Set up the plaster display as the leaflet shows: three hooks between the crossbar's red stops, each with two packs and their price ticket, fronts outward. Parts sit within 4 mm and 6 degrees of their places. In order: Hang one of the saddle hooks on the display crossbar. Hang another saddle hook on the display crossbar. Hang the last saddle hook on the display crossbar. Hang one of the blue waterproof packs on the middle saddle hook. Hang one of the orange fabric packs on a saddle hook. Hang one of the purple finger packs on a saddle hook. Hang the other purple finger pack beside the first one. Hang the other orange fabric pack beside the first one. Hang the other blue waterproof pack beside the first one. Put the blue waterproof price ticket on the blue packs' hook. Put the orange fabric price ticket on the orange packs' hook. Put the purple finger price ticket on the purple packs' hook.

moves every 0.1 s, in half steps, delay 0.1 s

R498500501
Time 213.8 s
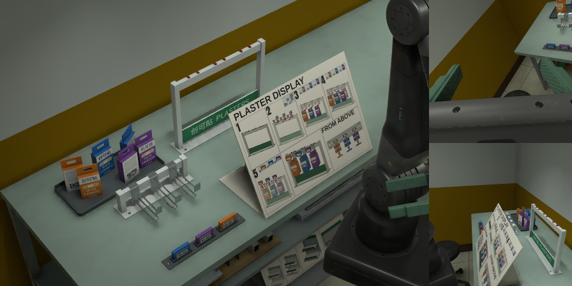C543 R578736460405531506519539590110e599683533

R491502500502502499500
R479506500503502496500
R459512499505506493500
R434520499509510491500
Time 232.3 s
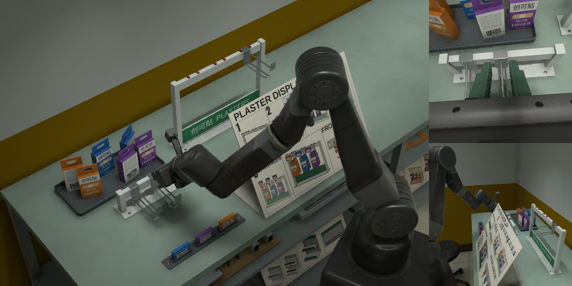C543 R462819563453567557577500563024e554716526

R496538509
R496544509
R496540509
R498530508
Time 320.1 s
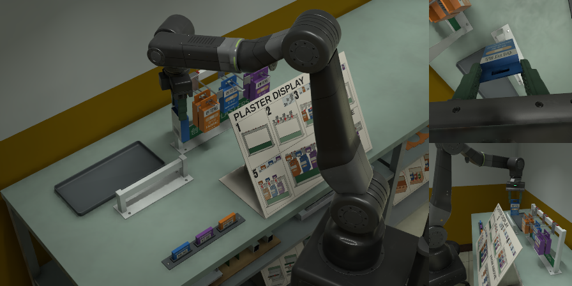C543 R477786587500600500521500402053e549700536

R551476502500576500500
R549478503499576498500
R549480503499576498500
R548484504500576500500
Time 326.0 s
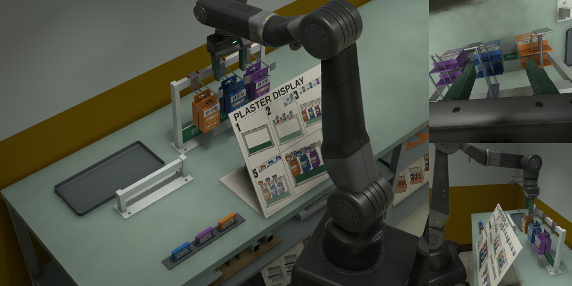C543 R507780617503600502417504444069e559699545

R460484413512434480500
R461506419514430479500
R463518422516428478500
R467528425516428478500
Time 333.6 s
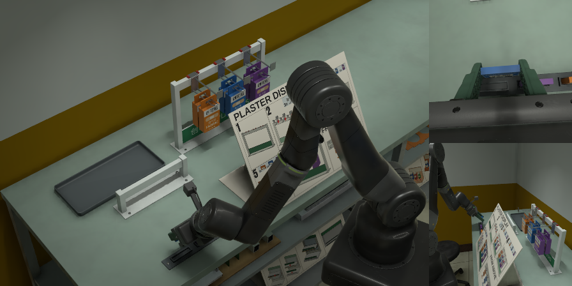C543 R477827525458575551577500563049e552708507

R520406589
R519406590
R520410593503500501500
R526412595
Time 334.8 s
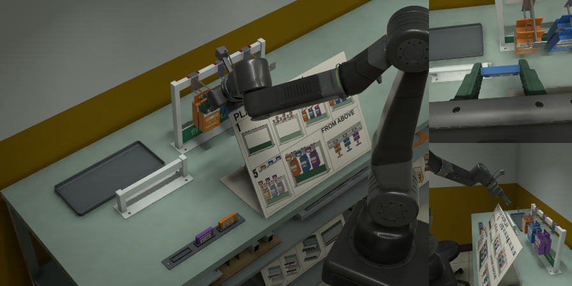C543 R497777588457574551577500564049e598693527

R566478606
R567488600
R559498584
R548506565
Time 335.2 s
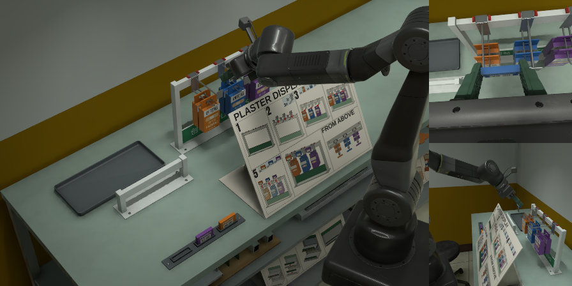C543 R511772610457574552577500564049e602693527

R532512542
R518512522
R508508507
hold
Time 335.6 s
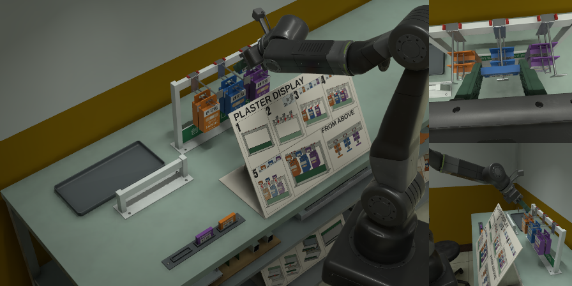C543 R519774620457574553577500563049e601693528

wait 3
R499500498
R498500496
hold
R499500498
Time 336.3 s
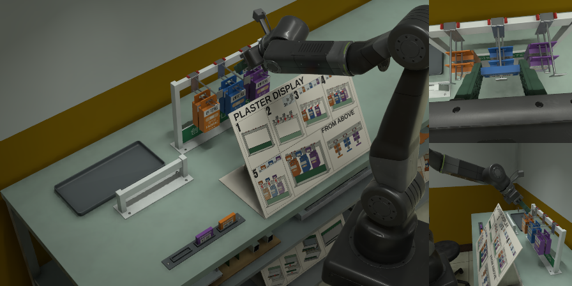C543 R519775620458574553578500563049e600693528

R500500500
hold
R502500499
R504502495
R505506493
R505508493
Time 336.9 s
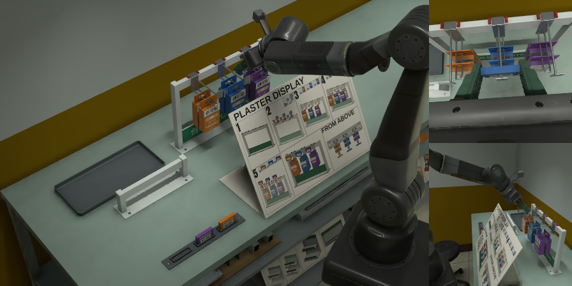C543 R519775620458574553578500563049e600693528

R503510496
R502510499
R500512500
R500512500
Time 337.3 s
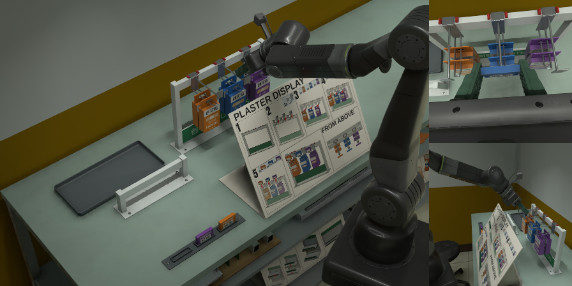C543 R519777619458574553578500563049e600693528

R500512500
R502510499
R500512500
R500512500
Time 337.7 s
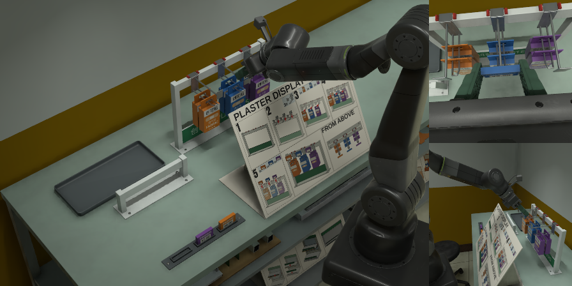C543 R519780619457574553578500563049e599693529

R500510500
R500508500
R499506498
hold
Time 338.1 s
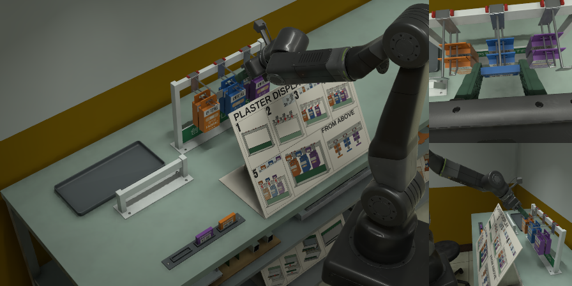C543 R519782619458574553578500563049e598693530

hold
R502500499
hold
hold
R500500500500500500515
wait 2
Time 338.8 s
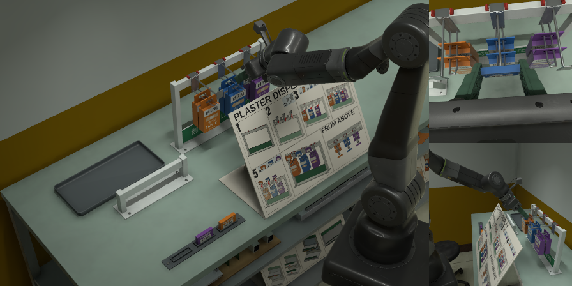C543 R519782619457574553578500563049e598693530

hold
hold
hold
R504488495
R508478489
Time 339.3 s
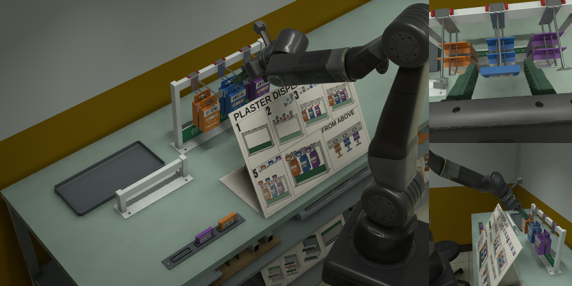C543 R519783619457574553578500563064e598693530

R511470478501502502500
R510468468
R507468442501502502500
R504470418502502504500
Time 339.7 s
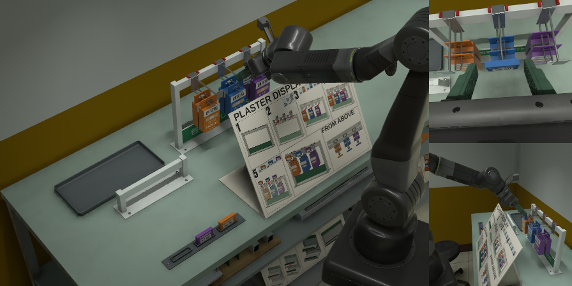C543 R521777615457573553578500562064e604693526

R501480395503500505500
R498494381501496506500
R494514374498494505500
R490530376497494506500
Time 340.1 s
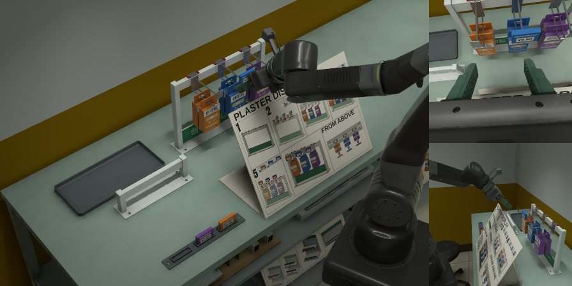C543 R522773594455571555578501562064e620695519

R485550383496494505500
R482568390
R477586401496496497500
R475598411495498496500
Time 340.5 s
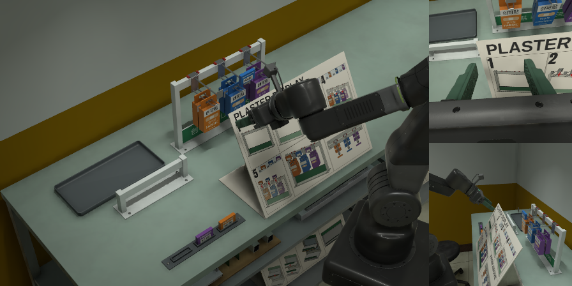C543 R519782568451570553576505565064e624695525

R474608421496500493500
R473612428498500492500
R472614435498500492500
R476610442498500492500
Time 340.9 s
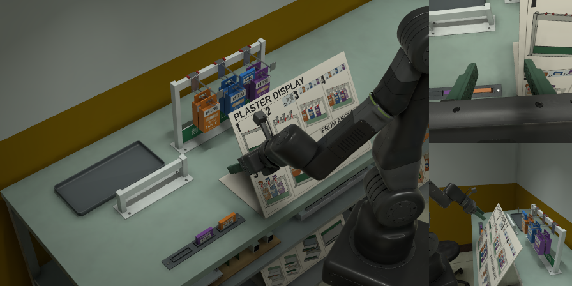C543 R514804551454572552576502565064e600693525

R479596452496500493500
R482578462
R490554476498502501500
R495532487
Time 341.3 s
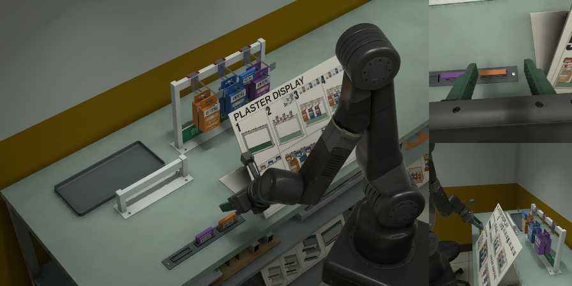C543 R509824540458574552577499564064e571698519

R499514494
hold
hold
hold
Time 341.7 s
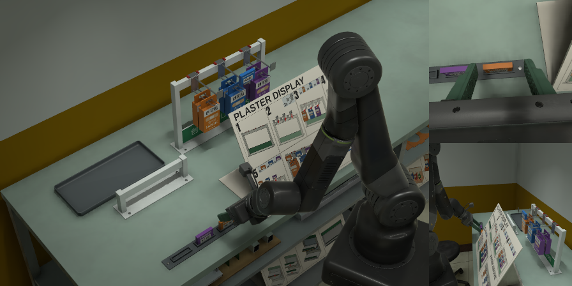C543 R508828538457574552577500563064e565701517

R501500502
R501502502
R492510502
R486522503501500502500
R483534507
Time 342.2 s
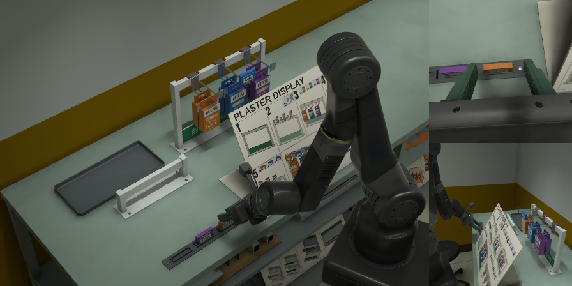C543 R508829539457574552577500564064e563701517

R487544509
R491542509
R496532509
R498516505
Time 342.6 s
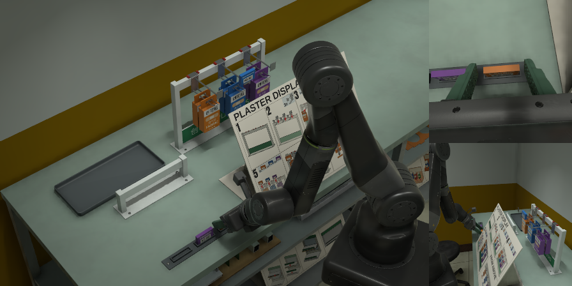C543 R504838540457574552577500563064e551707518

hold
hold
R503498501500500500476
hold
hold
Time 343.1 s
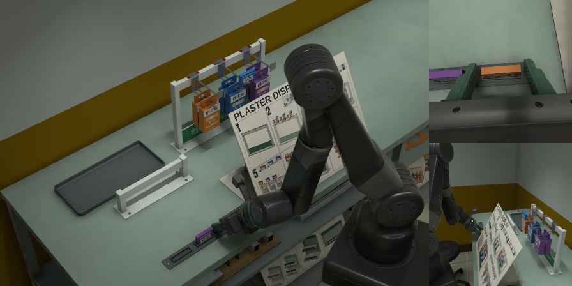C543 R504840541457574552577500563064e548709519

hold
hold
hold
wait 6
R504488503
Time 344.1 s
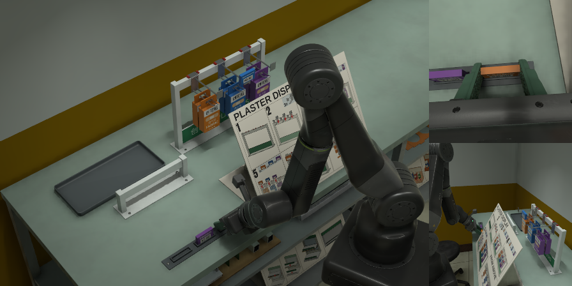C543 R504840541457574552577500563049e548709519

R504474503
R503454505
R502436512503498501500
R503412519506498506500
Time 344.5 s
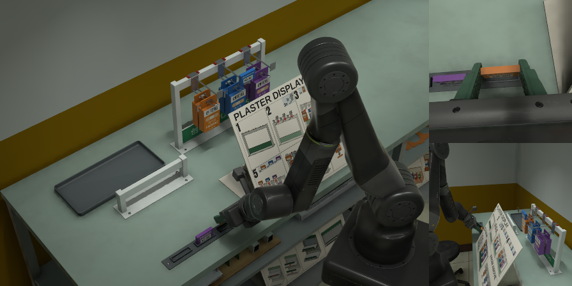C543 R504833542457574552577500564049e555705519

R504392525506498511500
R504378529504498512500
R505372534504496512500
R504372537504496512500
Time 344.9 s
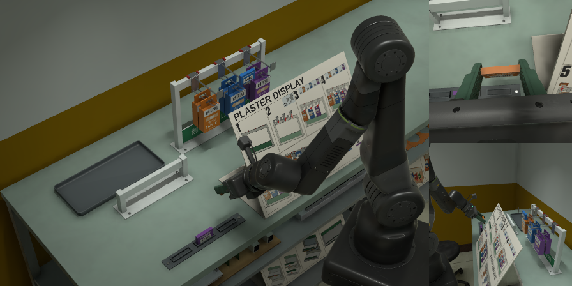C543 R505809547451569553576504565049e581696522

R502374542504496512500
R501380552503498510500
R500388564501500506500
R498410576503502501500
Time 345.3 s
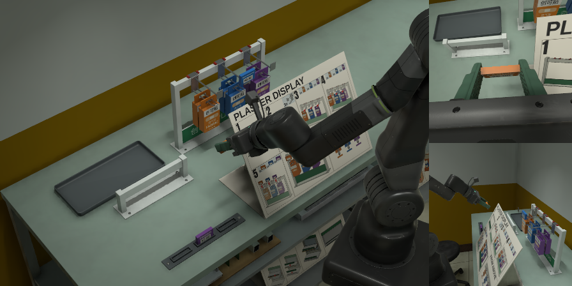C543 R505783557444564552573509567049e610693526

R496432586503504496500
R492458600502506492500
R490480609503506489500
R486496618501508488500
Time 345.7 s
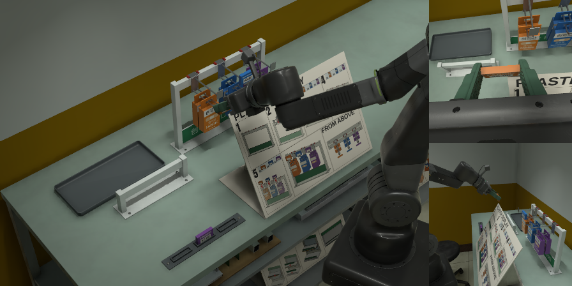C543 R504769580449566554575505565049e613694524

R486506618499508489500
R486514605500506491500
R488522584500504491500
R492524552497500495500
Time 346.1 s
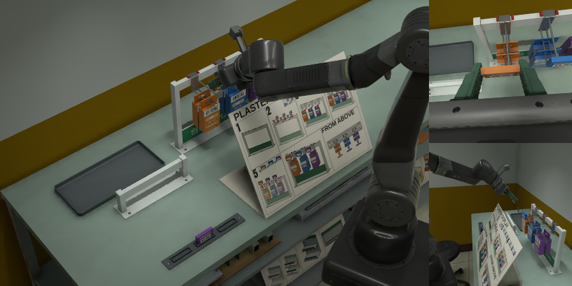C543 R501771600455570555578501562049e602693526

R495520525496498497500
R500510509
R499504503
hold
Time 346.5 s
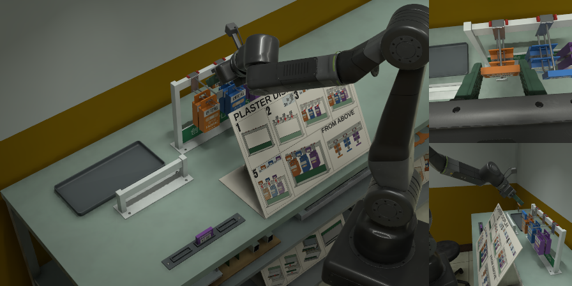C543 R500774605456572554578501563049e596694529

hold
R502500499
hold
hold
R501500497
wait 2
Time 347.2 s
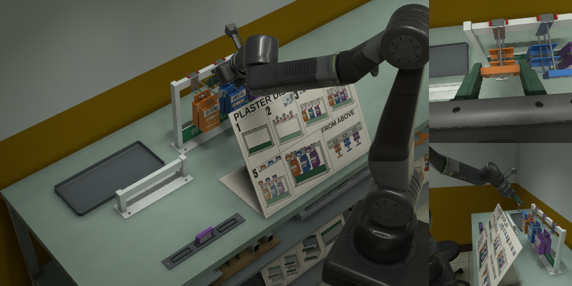C543 R500775605456572554578501563049e596694529

hold
R504502498
R504504495
R505506493
R503508494
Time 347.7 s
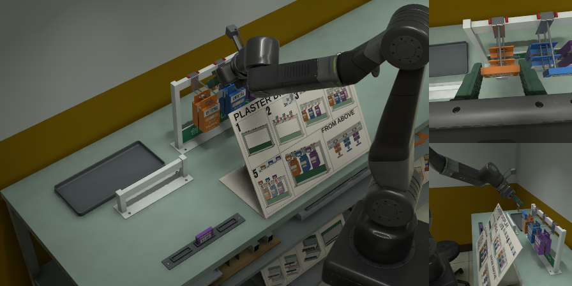C543 R501775604456572554578501563049e596694529

R503510496
R502510499499500498500
R500510500
R500510500
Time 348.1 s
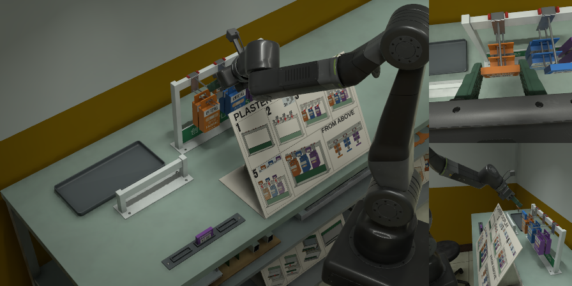C543 R501777604456572554578500563049e596694529

R500512500
R500512500
R500512500
R502514499
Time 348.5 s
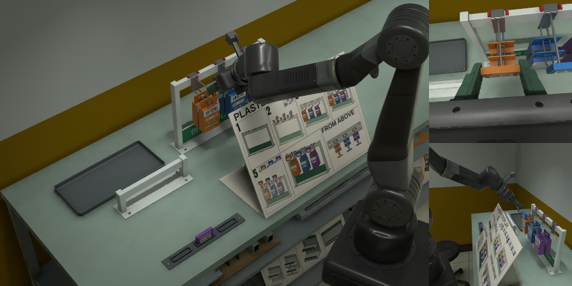C543 R501780604456572554578500563049e594694530

R502510499
R502508499
R502506499
hold
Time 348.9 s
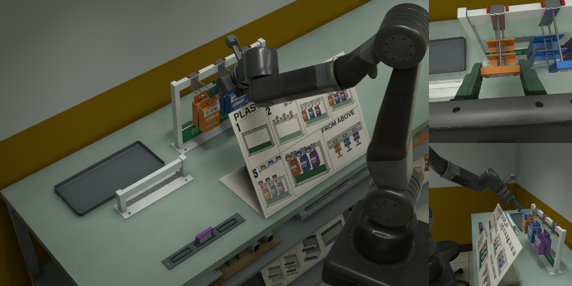C543 R501782604456572554578500563049e593694531

hold
hold
R502498499500500500515
hold
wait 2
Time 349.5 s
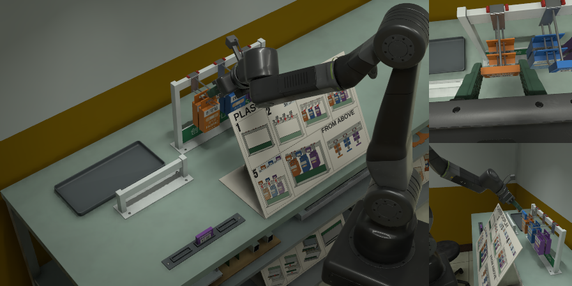C543 R501782604456572554578500563059e593694531

hold
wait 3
R504490495
R508480489
R506474481
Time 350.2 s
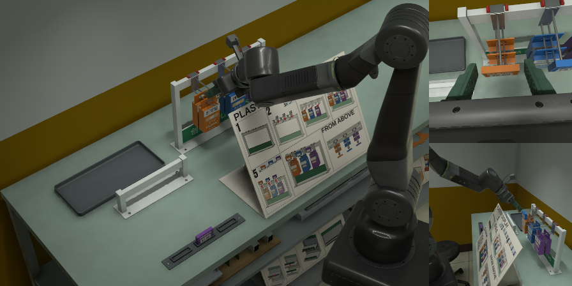C543 R501781603456572554578500563064e593694530

R499474473
R484482454
R468492436
R452506419
